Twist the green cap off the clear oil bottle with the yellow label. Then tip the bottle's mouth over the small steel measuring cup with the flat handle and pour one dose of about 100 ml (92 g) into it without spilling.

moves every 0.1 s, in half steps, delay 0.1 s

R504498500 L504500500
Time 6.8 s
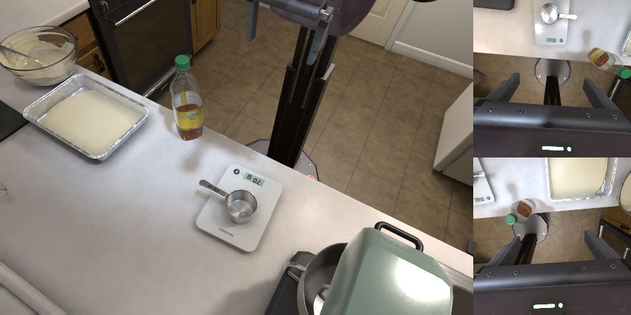C556 R442578422500600500415500552110e473507492 L523582364500600500415500552110e599509375

R503508501495496498500 L504500500500508500500
R503526501488488497500 L503498501500522500500e498488519
R500540500480480494500 L502498504500538500500
R497548497474478492500 L502498505500554500500e500486520
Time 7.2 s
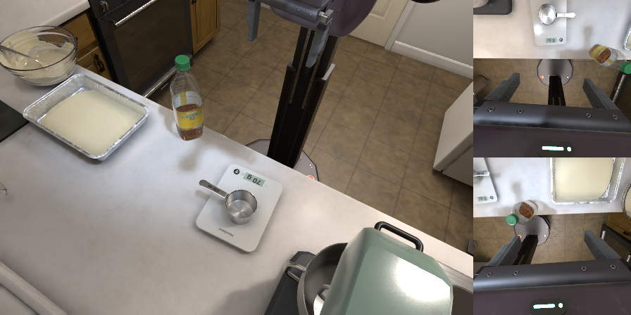C556 R442582421502600494412505547110e470510496 L523582364500600500421500562110e599508377

R495556494474478492500 L503498503500570500500
R498558490474478492500 L503500501500586500500
R500556487473478493500 L504500498501594502500
R501556488473478493500 L505500498501596502500e499496507
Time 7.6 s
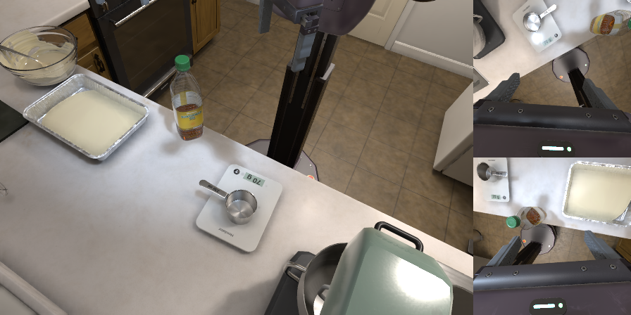C556 R440595420512596475406519528110e461524507 L523582365501600500468500595110e600505381

R504556494471480494500 L506498499500596500500e496502500
R505554498471480494500 L505500502500596500500e492502497
R507552497471482494500e491574537 L502498504500596500500e494500501
R510550498472484495500e509536533 L503498503498594501500e493502499
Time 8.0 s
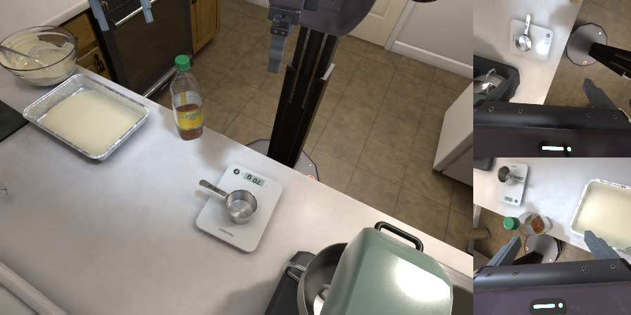C556 R441607417522588457404528508110e455543517 L523582364500600501539499592110e600505382

R513550500470484496500e520506528 L504500500498592501500
R514550502470486496500e520496524 L506500499500594500500e494500501
R515548504468488497500 L506498499500596500500e492502497
R516546506466488498500 L503498501500596500500e494502501
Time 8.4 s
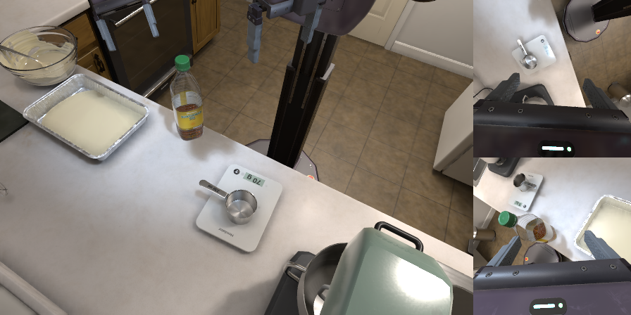C556 R443618417531575441405531489110e458547524 L523582364500600500590500543110e600504382

R517544508466488498500 L503500501500596500500e494502501
R522542510466490498500 L503500501500596500500e494502496
R525540511465492501500 L503498501500596500500e495502498
R529538511463492501500 L504498500500596500500e495502498
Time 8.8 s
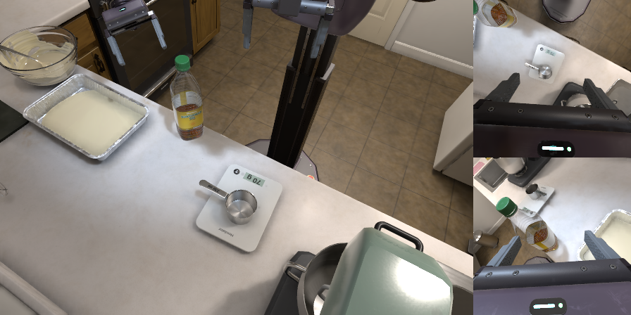C556 R446628418537557427407527474110e460548527 L523582364500600500596500472110e600504382

R532536512465494501500 L505500502500598500500
R533534515465494501500 L505500502501598502500e496500500
R535532519463496501500 L504498500500596500500e496504495
R537530518464498503500 L503498501500596500500e493502499
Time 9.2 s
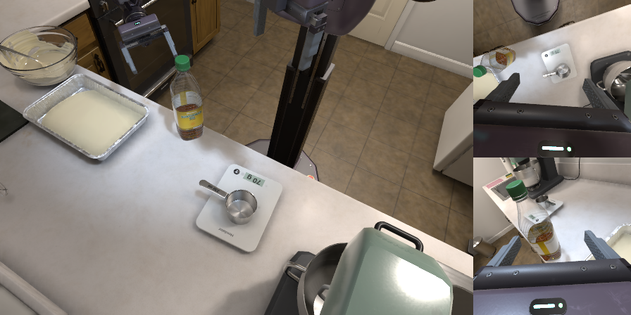C556 R453636421541536416409518463110e458552526 L523582365500600500552500415110e601504382

R539528517464500503500 L503500501500596500500e493502499
R537526518463502501500 L504500500500596500500
R534522517468504502500 L504500500500596500500e496500500
R531518514473504504500 L503498503500596500500e494502496
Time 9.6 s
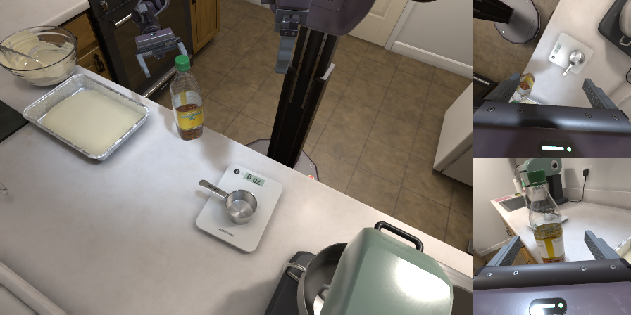C556 R459642425541516410409507460110e454562523 L523582364500600500491500400110e600504383

R522510510481504502500 L503498501500596500500e495502498
R511502506491502500500 L504500500500598500500e495504498
L504500500500590500500
L504498500500576500500e495498502
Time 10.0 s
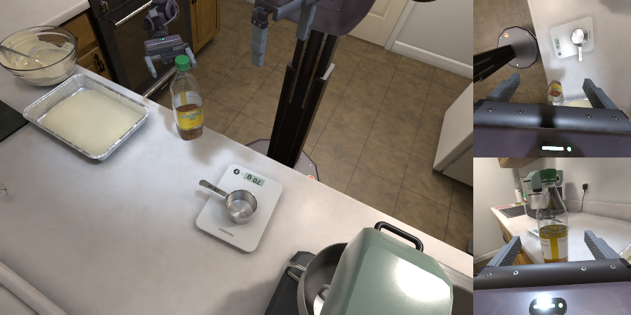C556 R464645427538503408408500462110e451570519 L523582364500600500426500433110e600505382

L505498502500560500500
L503500503500544500500e496502500
L503500501500528500500
hold
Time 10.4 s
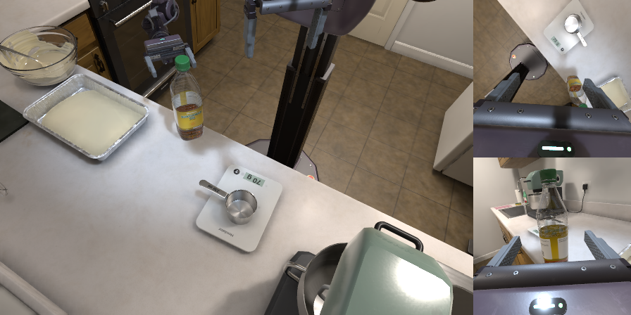C556 R464645427538503408408500462110e451570519 L523582365500600500403500474110e601504382

hold
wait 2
L505498502
R504498500 L508498503
R507496501
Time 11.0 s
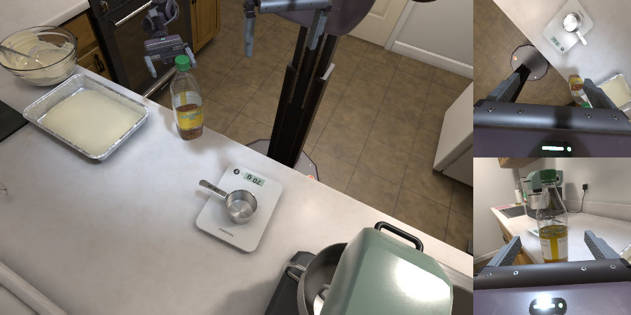C556 R464645427538503408408500462110e451570519 L523582364500600500402500479110e600504383

hold
R503498501 L504498500
hold
R504500498
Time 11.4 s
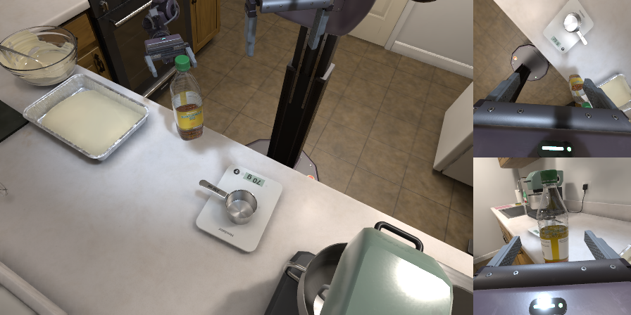C556 R464645427538503408408500462110e451570519 L524582365500600500402500478110e601504383

R510504484501500502500
R518512468503500503500
R525518449505500502500
R530524436505500502500
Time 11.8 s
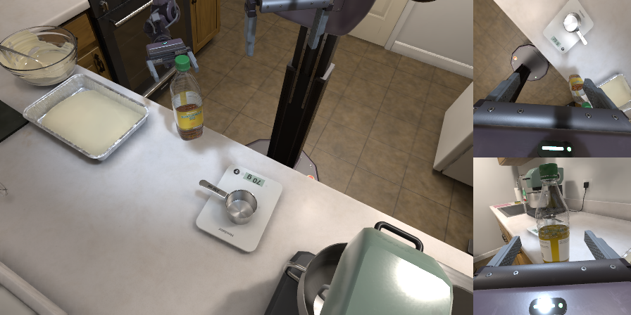C556 R466647422538505408408500462110e450571518 L524582365500600500402500478110e601504383

R533526432506500504500
R531524433506500504500
R527518444
R522512452503500501484
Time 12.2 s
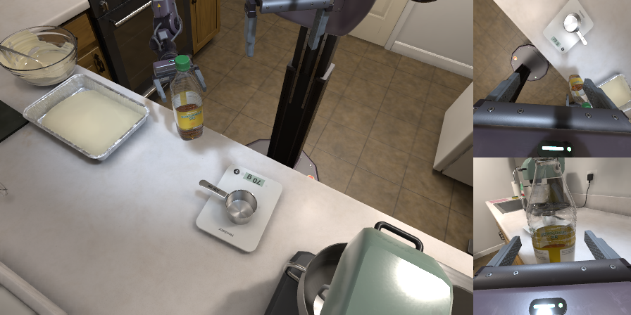C556 R472652407538509408408500461110e448578513 L524582364500600500402500478110e601504383

R520508462
R518504468501500502460
R512502479500500500460
R507498490500500500466
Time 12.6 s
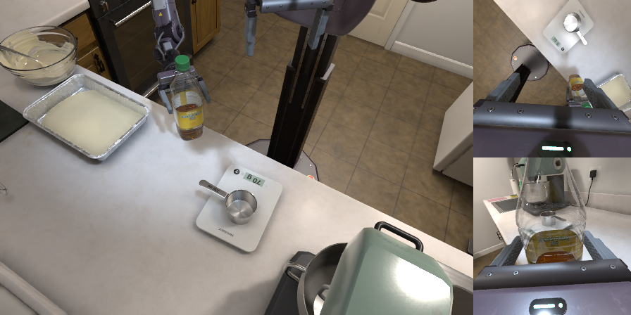C556 R476654400538510408408500461103e447583508 L524582365500600500402500478110e601504383

R504498498
hold
hold
hold
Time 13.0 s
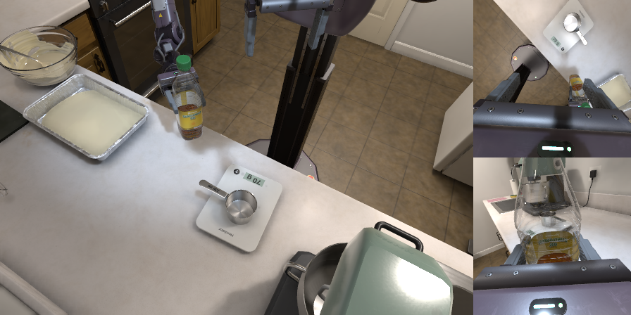C556 R476654398538510408408500461072e447584507 L524582365500600500402500478110e601504383

R504498500500500500496
hold
R504484500
R504466500
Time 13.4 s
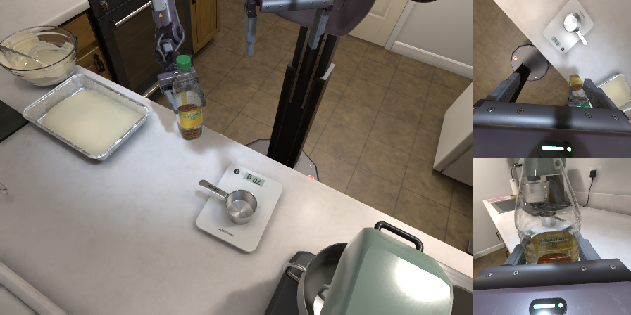C556 R476654398538510408408500461071e447584507 L524582364500600500402500478110e601504383

R502454499
R503456503
R503470503
R502486499
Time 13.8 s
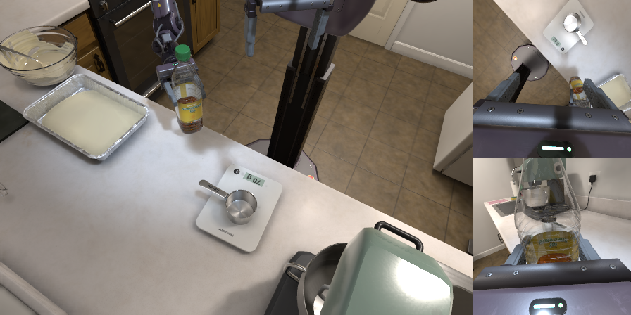C556 R476646398538510408408500461071e447579511 L524582364500600500402500478110e601504383

R502496499
hold
L503500501500500500460
R507496486499500503500 L487508506499508503460
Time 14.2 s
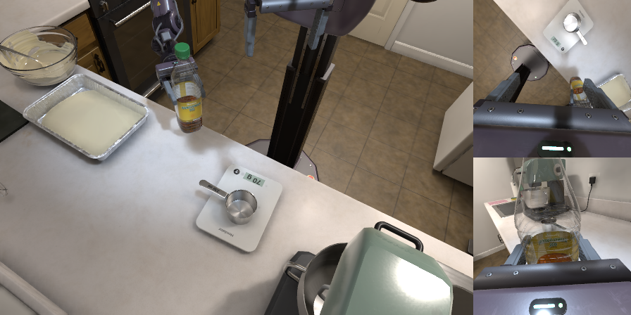C556 R476646398538510408408500461071e447578511 L524582364500600500402500478110e601504383

R512496464497500508500 L466518513496518506460
R515496441496500511500 L449524514493526510461
R517498426494500511500 L439528517492530510500
R519496421495500513500e488534446 L438530518491532513500
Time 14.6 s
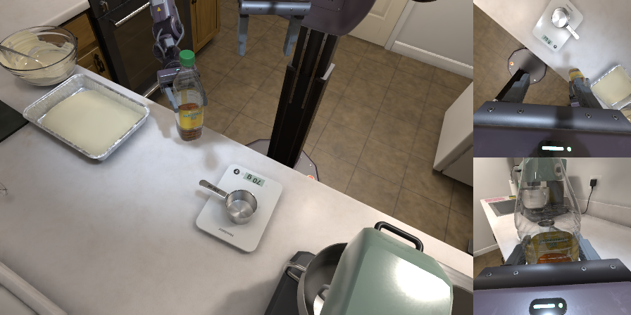C556 R478646388538510408408494461071e446582507 L515586367495600497400495493070e597505382

R520496423495502513500e489530443 L436532518491532513500
R520494425495500513500 L438530519492532512500
R521496426495500513500 L438528519492532512500
R516496440495500513500 L447524518492528510500
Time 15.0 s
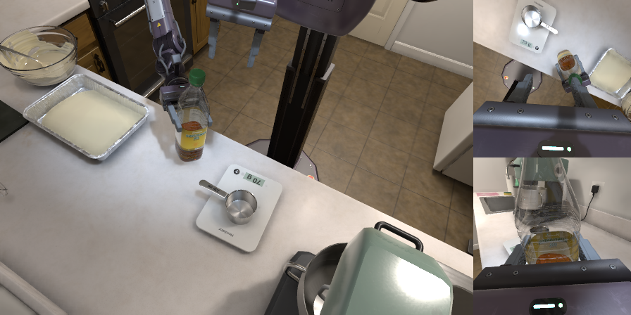C556 R482646371537510408409483462071e444590495 L500593371485599493403487518065e589508381

R513496457498500510500 L458520515493522508500
R507496477498500505500 L476510509496512506500
hold
hold
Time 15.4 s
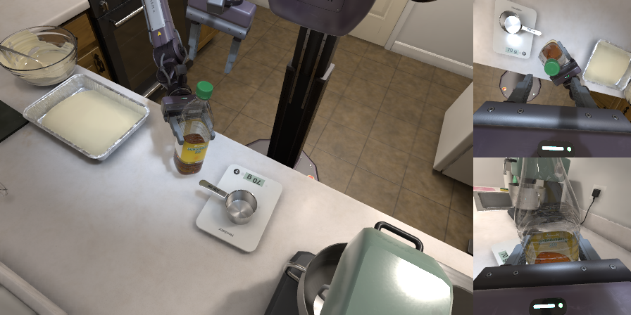C556 R483646362536510407410477462071e444594488 L491597373479597491407483532065e583510382

hold
hold
hold
R503498501
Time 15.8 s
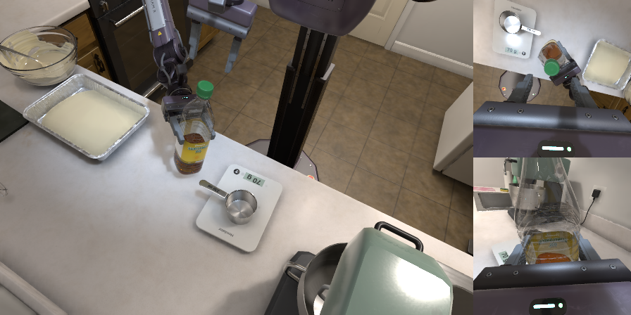C556 R483645362536510407410477462071e444594488 L491597373479597491407483532065e583510381

L504500500500502500500
hold
hold
L500516500500498500490
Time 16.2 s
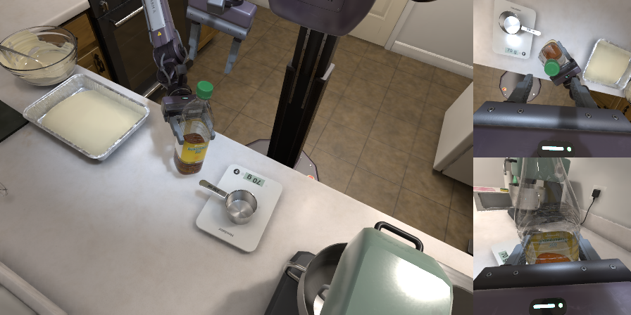C556 R483646362536510407410477462071e444594488 L491597373479597491407483533065e583510381

L497536497500498500483
L494546496
L494546496
L497538497
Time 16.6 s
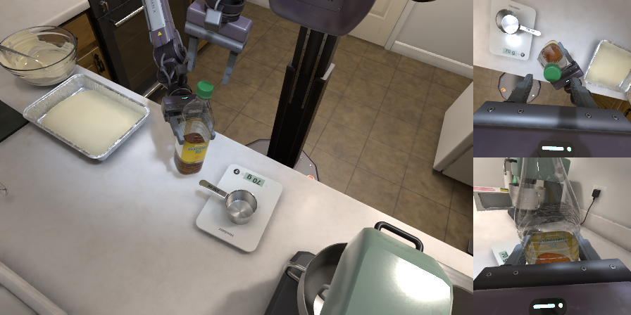C556 R483646362536510407410477462071e444594488 L490605372480597491407483532059e580513380

L499530498
L500526500
L500522500
L500512500
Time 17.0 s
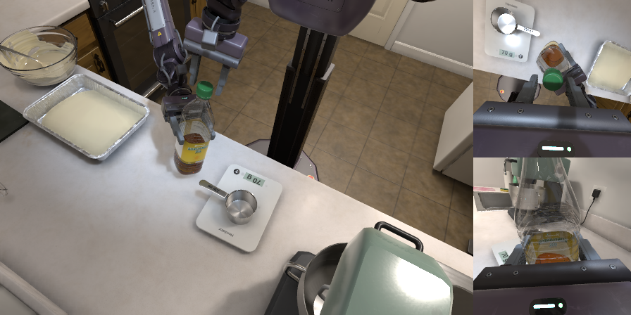C556 R483646362536510407410477462071e444594488 L489612371479597491407483532048e576516378

hold
hold
L505498502500500500460
L505498502500500500460
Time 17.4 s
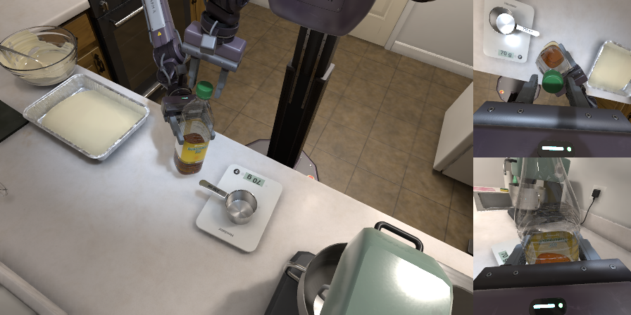C556 R483646362536510407410477462071e444594488 L488613371479597491407483532048e576517377

L505498502499500503460
hold
L503498501500500500500
L503498501499500498462
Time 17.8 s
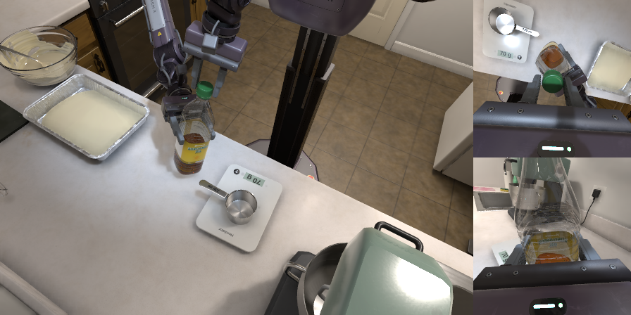C556 R484646362537510407410477462071e444594488 L488613371478597491407482532036e576517377

L505498502500500500500
L505498502503492501500
L505498502504482500500
R502496499498504501500 L504498500507470501500
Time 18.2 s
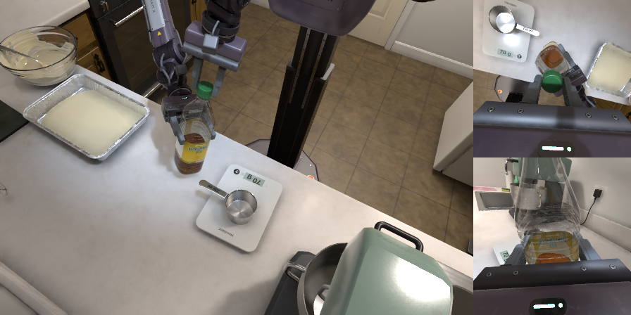C556 R484646363538510408411477461071e444594488 L488613371479597491406482529035e576517377

L504498500509456505500
L504498500513440505500
R500496500500508500500 L504498500517426508500
R500496500500508500500 L505498502519412509500
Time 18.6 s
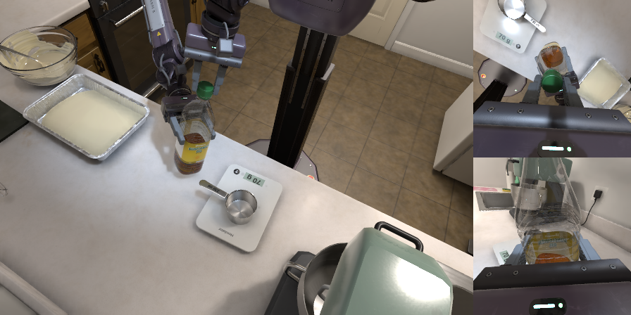C556 R484646362538509408411477461071e444594487 L488613371479597491402479501035e576519375

R503496501 L505498502522400510500
L505498502522396510500
L504496500522396510500
R503498501 L503498501521396508500
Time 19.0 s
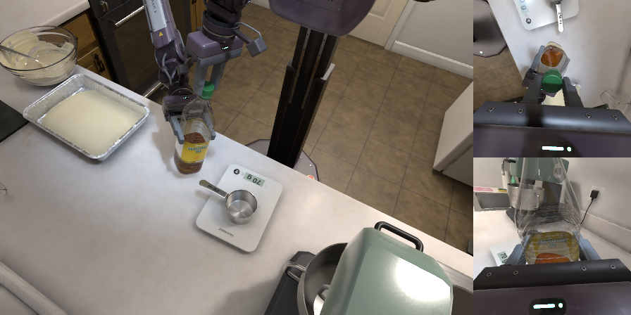C556 R483645362535509407410477464071e444594488 L488613371479597492435480427035e576525369

R503498501502500499500 L503498501521396508500
L505496502520394511500e494524487
R503498501503500501500 L505496502520394511500
L505496502522396510500
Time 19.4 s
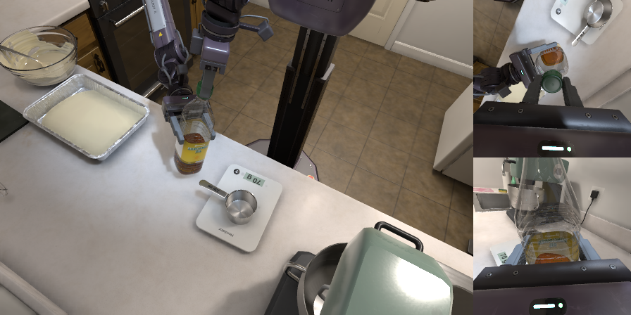C556 R483645362535509407410477464071e444595488 L488613371479597492509494401035e576531365

L504496500521396508500e493508499
L504496500521396508500e494498505
L505496502519394509500e494496505
L505496502519394509500e493502503
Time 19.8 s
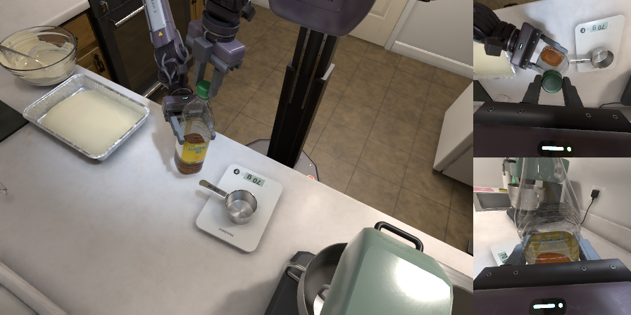C556 R483645362535509407410477463071e444594488 L488613371478597492577512437035e576534363

L507496501521396508500e494500505
L507496501521396508500e494496507
L507494501521396508500e492496506
L505494502521396508500e493494508
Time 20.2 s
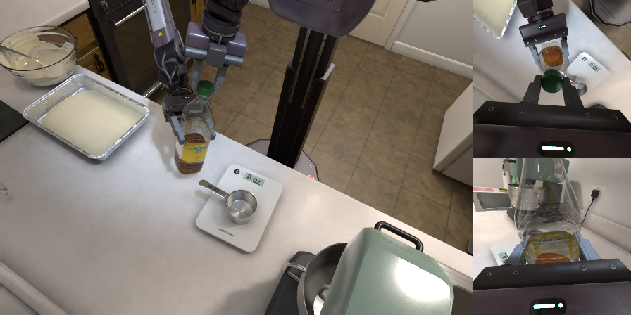C556 R484645362535509407410477463071e444594488 L488612371478597492596523513035e576534363

L505496502523394507500e491502504
L505496502523394507500e492500506
L507494501523396507500e494498505
L508494503523396507500e495496504
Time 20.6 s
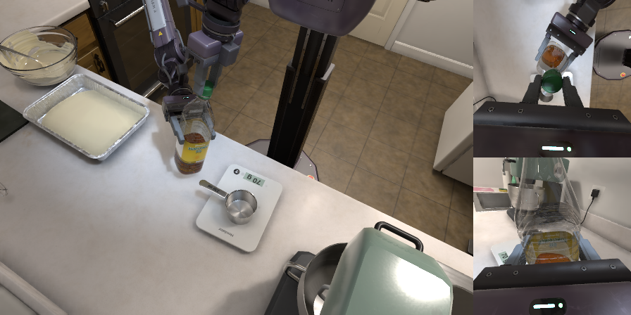C556 R484645362535510407410478463071e444594488 L488612371478597491555520581035e576534363

L508494503521398508500e494496505
L506496504519418507500e494494507
L503496503513442505500
L505492502508470503500
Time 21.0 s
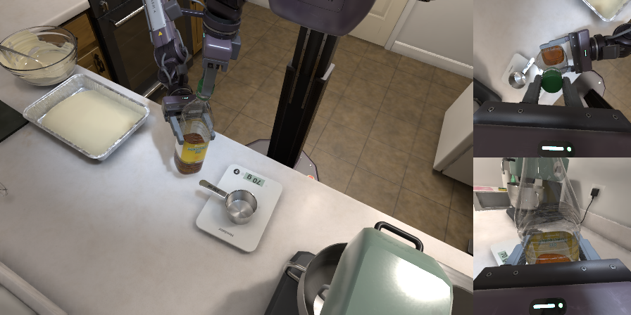C556 R483646362535510407410478464071e444594488 L489612371479597491491507599035e576532364

R504494500498498501500 L505490502503490501500
L507492501
hold
hold
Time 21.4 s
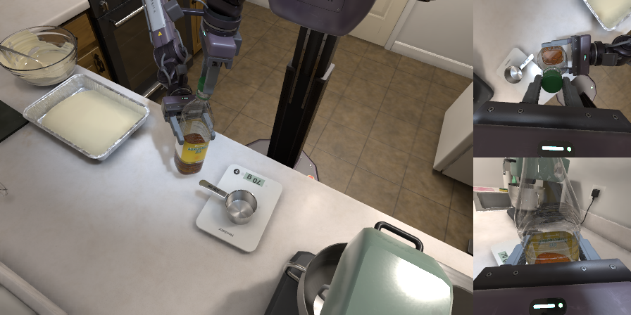C556 R483646362536510407410477463071e444594488 L489610371479597491482505598035e576532364

hold
hold
hold
L503498503
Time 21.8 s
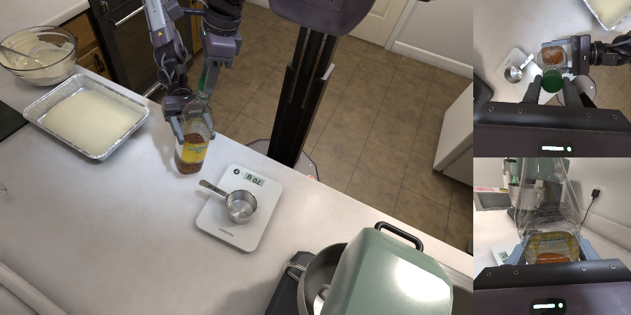C556 R483645362536510407410477463071e444594488 L489610371479597491482505598035e576532364

hold
hold
L509478505e505480511
L517460503e514464516
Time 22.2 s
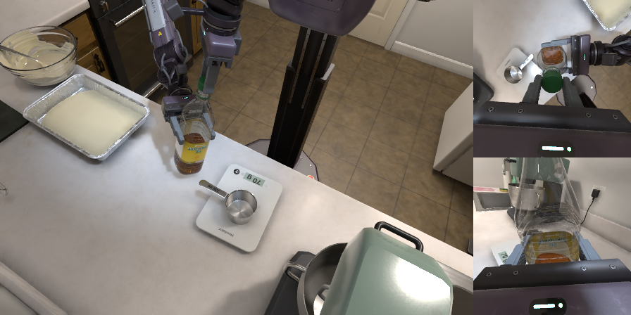C556 R483645362536510407410477463071e444594488 L489610372479597491482505598035e576532364

L535466495499504498500e528472505
R504494500 L555484486501508497500e543488487
R502484490497500508500 L576508474502510495500e556502474
R501470478495500513500 L589526464502512495500e565510468
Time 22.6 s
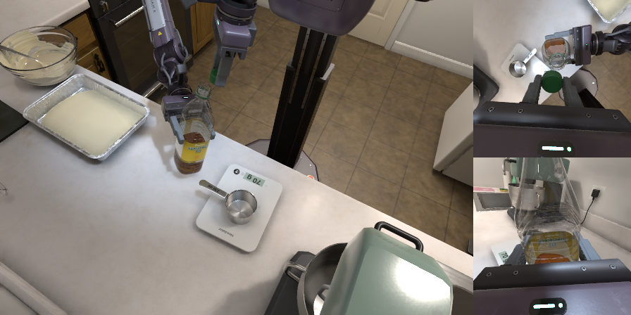C556 R483645362536510407410477463071e444594488 L497604370480598492487505599035e583526364

R500458467493500519500 L593534462501514493500
R499452463490500522500 L593534462501514493500
R496458462489500525500 L592536465501512493500
R496470462489500525500 L589540468501514493500e562516482
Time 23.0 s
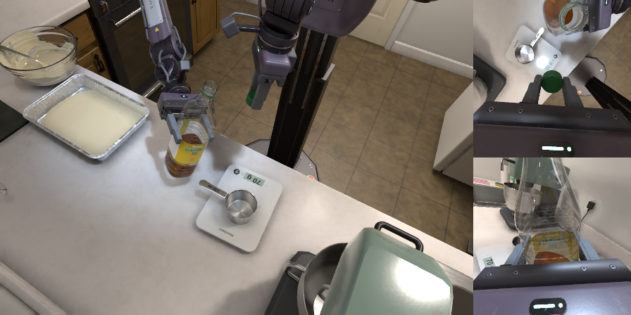C556 R483637355535509407415462465071e443593485 L517612361484599495497504600035e599529357

R498488461489502525500 L585548470501514493500e556518488
R497504460489502525500 L581556470501512493500
R497514460489500525500 L573566473499512494500
R497514460490500527500e507510453 L568574475499512494500
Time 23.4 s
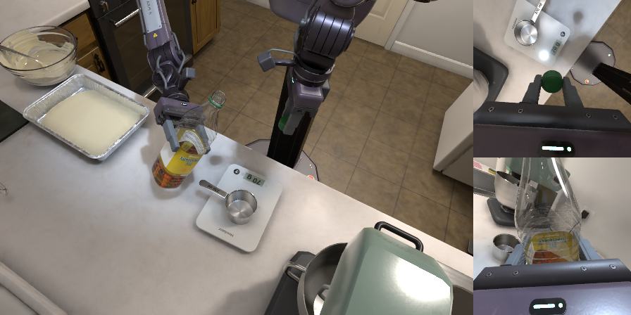C556 R481636345532508406423444469071e444594478 L535624354489599497507503600035e613534354

R498516461492500526500e509510452 L562582481501512493500
R498514461491502524500e511514453 L554584484502512495500e518546483
R498514461489502525500 L551586487500512496500
R498512461490500527500 L551588486500510496500
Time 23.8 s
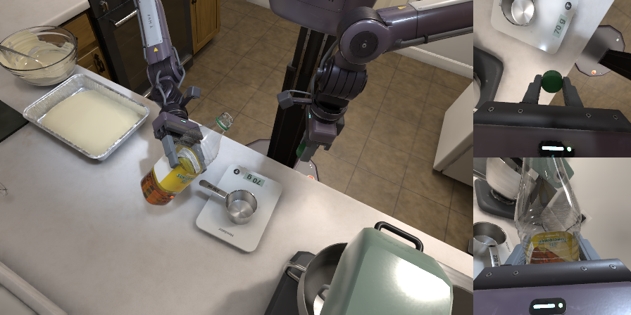C556 R480640336530507405435429474071e445597469 L547642349493600499517502599035e620542350

R496512462490500527500 L549588486499510494500
R495512460489502525500 L549586486500510496500e510558489
R496514462489502525500 L547586487500510496500e524576489
R498514461490500527500 L544584486500510496500e516572493
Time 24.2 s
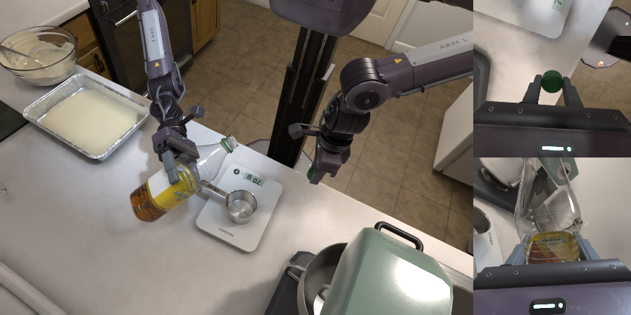C556 R479644327529505404449416480071e449600460 L558662346498600500525500597035e623553348

R498512461490500527500 L533574491498508496500e505556496
R496514462489502525500 L520564495499504498500e498552496
R494516463489502525500 L509554500
R495516465491500524500 L502546504
